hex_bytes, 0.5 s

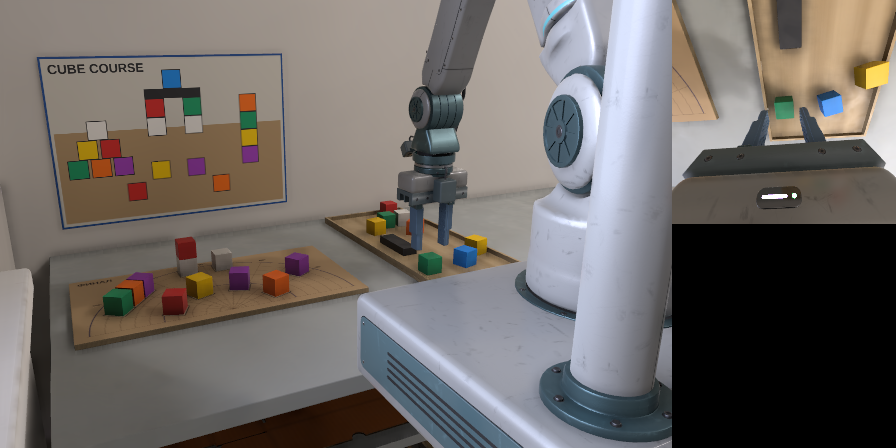R 158 320 964, -1 100 1, 90 0 44, 44. Base. Camera 382, 0 29 96, 100 1 0

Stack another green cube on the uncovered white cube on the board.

7FE80989C80080080099B800800800
